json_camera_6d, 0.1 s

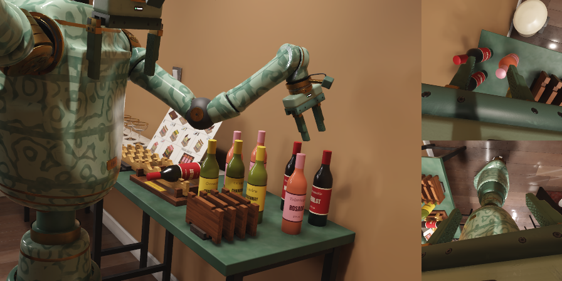R -151 -122 744, -16 93 33, -64 16 -75, 110. L 284 -24 1190, 33 91 25, -77 42 -48, 55. Base. Camera 495, 9 -98 -20
{"right": {"position": [-0.151, -0.122, 0.744], "rotation": [0.750, 0.332, -0.571, -0.642, 0.161, -0.749], "gripper": 0.110}, "left": {"position": [0.284, -0.024, 1.190], "rotation": [0.545, 0.034, -0.838, -0.769, 0.419, -0.483], "gripper": 0.055}, "base": [0.000, 0.000, 0.000]}

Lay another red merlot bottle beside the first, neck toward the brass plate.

{"right": {"position": [-0.151, -0.122, 0.744], "rotation": [0.750, 0.333, -0.571, -0.642, 0.161, -0.749], "gripper": 0.110}, "left": {"position": [0.310, -0.044, 1.225], "rotation": [0.594, 0.041, -0.803, -0.768, 0.327, -0.551], "gripper": 0.055}, "base": [0.000, 0.000, 0.000]}
